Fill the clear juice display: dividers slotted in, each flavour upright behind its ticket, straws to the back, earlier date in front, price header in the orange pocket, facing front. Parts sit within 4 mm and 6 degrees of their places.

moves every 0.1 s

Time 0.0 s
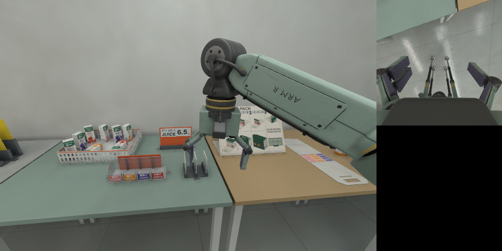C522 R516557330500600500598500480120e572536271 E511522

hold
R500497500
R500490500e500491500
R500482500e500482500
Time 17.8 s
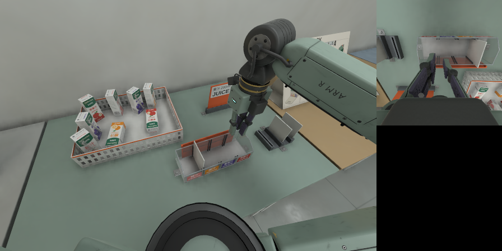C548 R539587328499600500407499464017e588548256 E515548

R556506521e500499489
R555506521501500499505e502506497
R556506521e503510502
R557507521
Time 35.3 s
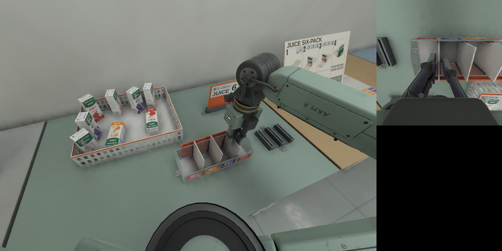C548 R536601328500600500407500464014e588546254 E515548

R500463500
R498451502500499500500
R492445506500496500503
R484447513500493500500
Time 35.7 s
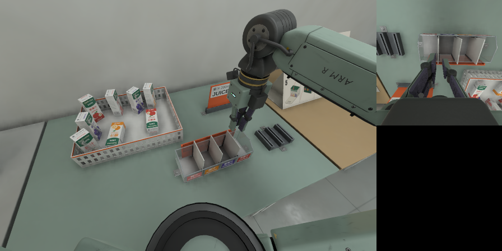C548 R534581329500600500408500461014e585539255 E515548

R475457521500490500509
R465470529499486500500
R458484534500483500515e481492555
R456497536500482500500e483509563
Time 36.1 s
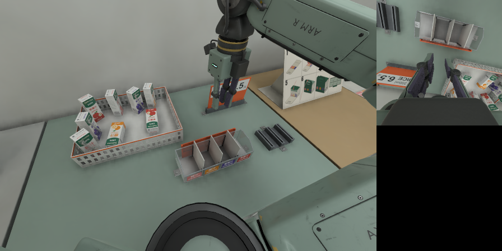C548 R520569341500600500417500443029e578532272 E515548

R455505537500482500509e480513563
R455510538500482500500e475509557
R455510537501482500509
R456510536501482500500
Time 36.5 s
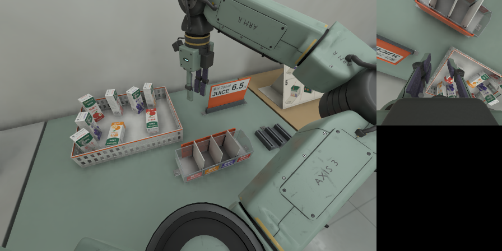C548 R501573356500600499435500424041e568535296 E515548

R454510537501481500509
R455511537501482500500
R454511538501482501509
R456510537501482501500
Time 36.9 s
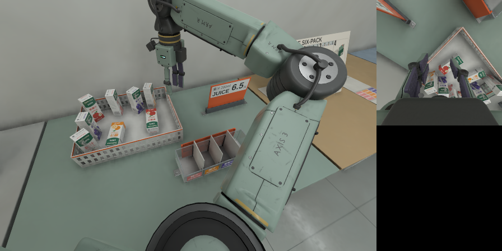C548 R483577371500600499457499410053e552538314 E515548

R456510537501482501509
R456510537501482500500
R456511537502482500508
R456510537502482500500
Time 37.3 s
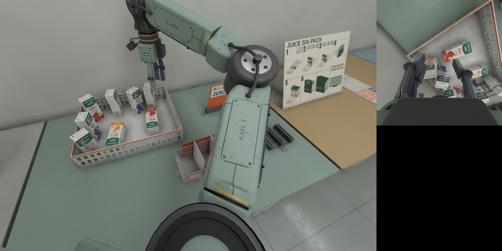C548 R464581386500600499481499402065e531542327 E515548

R461509533501484500506
R469507526501487500500
R481505517502492500500
R493502508502496501500
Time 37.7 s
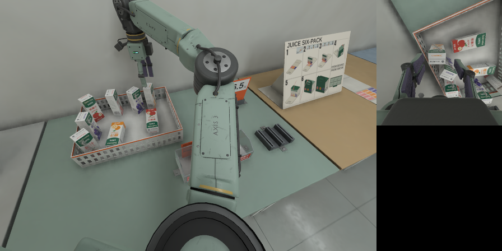C548 R453583395501600500497500400068e513545332 E515548

R499501503501499501500
hold
hold
hold
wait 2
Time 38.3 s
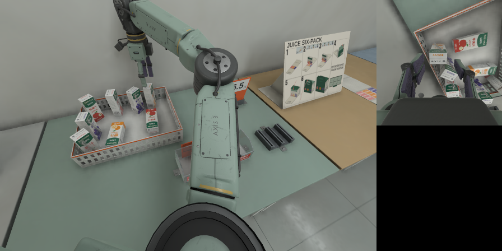C548 R453584396500600500497500400068e513546332 E515548

R499510502
R498521503
R499527502
R500522501
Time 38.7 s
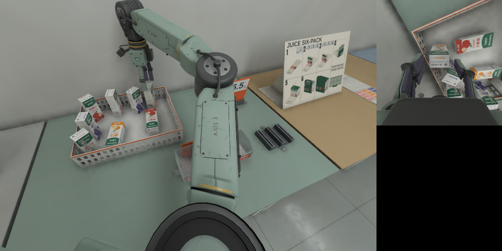C548 R452591396500600500497500400068e514549333 E515548

R500513500
hold
hold
R500499500500500500475
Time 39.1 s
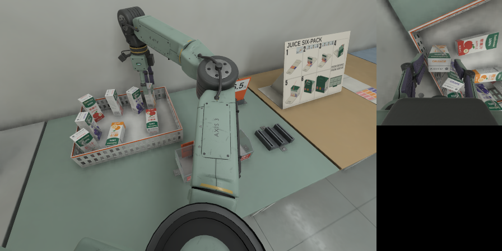C548 R452594397500600500497500400068e515551334 E515548

hold
R500500500
hold
hold
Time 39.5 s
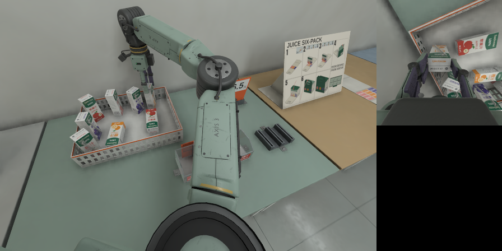C548 R452594397500600500497500400048e515550334 E515548

hold
hold
hold
R502487498500498500500
R506474494500495500500
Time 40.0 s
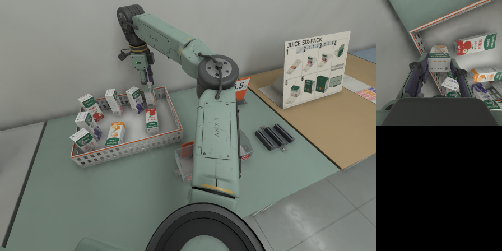C548 R453591396500600500499500400047e515550333 E515548

R514463483500487500500
R521463473500480500500
R528469465500474500500
R532477461499470500500
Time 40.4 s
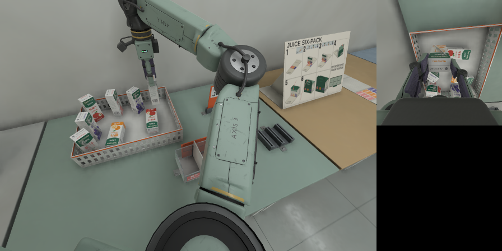C548 R461578387500600501524501403047e526543329 E515548

R534484459499468500500
R535488457499467500500
R535490456499467499500
R535490457499467499500e541500475
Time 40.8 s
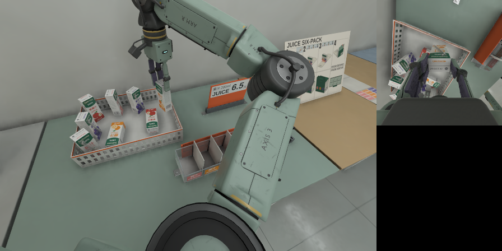C548 R475573369500600501564501423047e545543320 E515548

R535490457499466500500e540496470
R535490456499466500500e539498469
R535490456499467500500e537496465
R535491456499467499500e535498464
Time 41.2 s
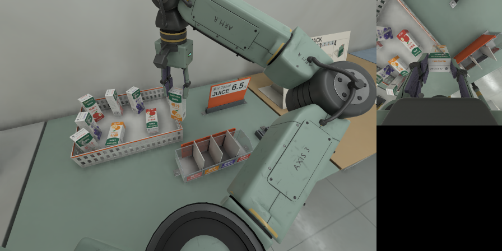C548 R491569350499600501594501466047e561541307 E515548

R535491457499467499500e532497461
R535491456499466499500e531496457
R536493456499466500500e529493450
R534495458499468500500e527498451
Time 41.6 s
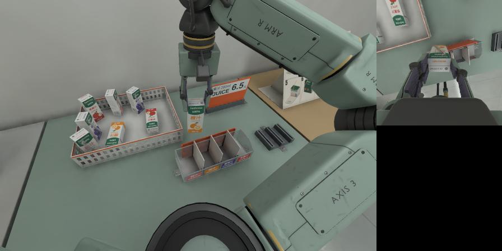C548 R503566334500600501600500507047e574540290 E515548

R528500465499473500500e521503460
R520504475499480499500e515504470
R511505486499489499500e508502482
R504502495499496500500e502500494
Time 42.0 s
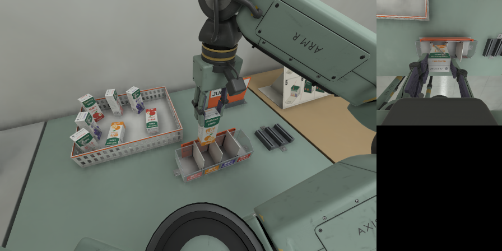C548 R512567323500600501593499536047e581541276 E515548

R500500500
hold
R500501500
R500510500
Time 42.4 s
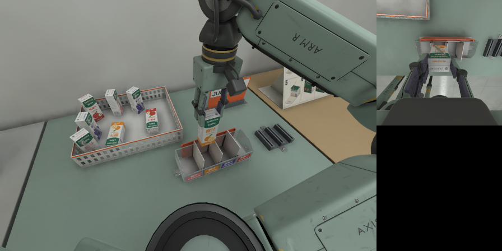C548 R512568323500600500593500536047e581541276 E515548

R500521500
R500534500
R500542500e508512491
R500543500e506503485
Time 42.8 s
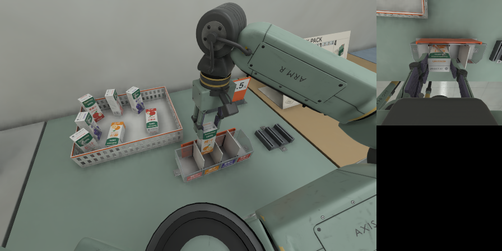C548 R513583323500600500593500536047e584547275 E515548

R500538499e505504489
R500528499e504508496
R500517500e503508500
R500507500e501503500
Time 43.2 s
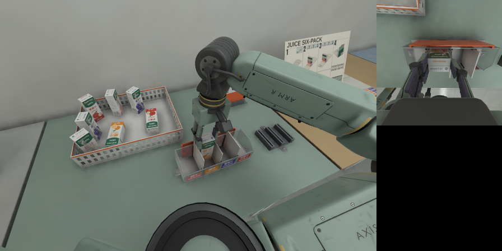C548 R512594323500600500593500536047e585549273 E515548

hold
hold
R500500500500500500510
R500500500500500500506
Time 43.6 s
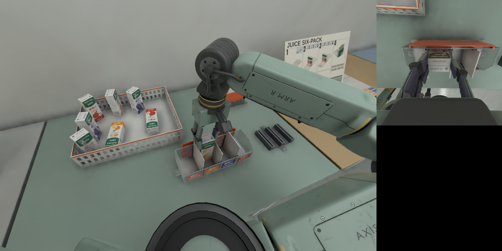C548 R512594323500600500593500536050e585549273 E515548

hold
hold
R500498500
R500486500
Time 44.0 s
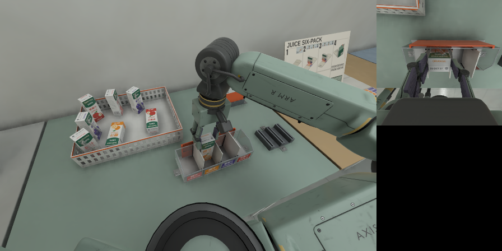C548 R512593323500600500593500536053e585549273 E515548

R498472502500502500500
R489461510500510500500
R479461518500519500503e478461516
R470473526500528500500e473465527
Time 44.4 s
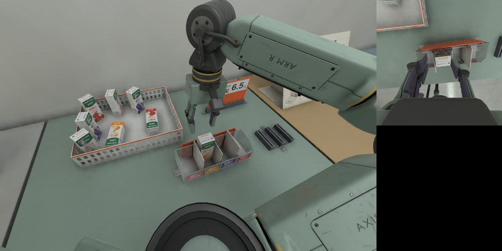C548 R507578328500600500598500518055e580539276 E515548

R464489531500533500504e473485542
R462500534500535500500e474501551
R460504535500536500500e471502549
R461505534501536500500e470502543
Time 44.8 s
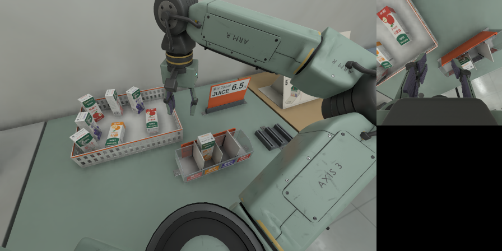C548 R491577342500600499595499469057e568535295 E515548

R461505534501537500503e467503541
R462505535501536501500e466507540
R461505535501536501500e464502534
R460505535501536500500e462503532
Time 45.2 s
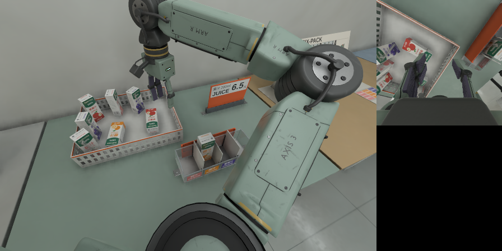C548 R475579356500600499567499426060e554536311 E515548

R460505534501536500504e460504530
R461506534501536500500e460503526
R462506534501536500500
R461505535501537500500e455503521
